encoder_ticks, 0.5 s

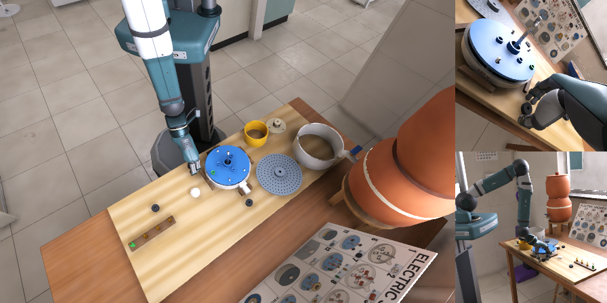R joints -31 58 131 -47 -12, 399 214 34, 9 -10 -99, 75 66 0, 35, tips 15 21 125, 23 71 125, 6 71 126. Torso joints 728. Base. Camera 732 419 748, -51 -10 -86, -23 97 2
1693,2711,3541,1510,1908,35,15,21,125,23,71,125,6,71,126,728,0,0,2048

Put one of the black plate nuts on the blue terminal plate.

1694,2712,3540,1512,1907,6,15,32,125,24,62,126,6,60,126,728,0,0,2048
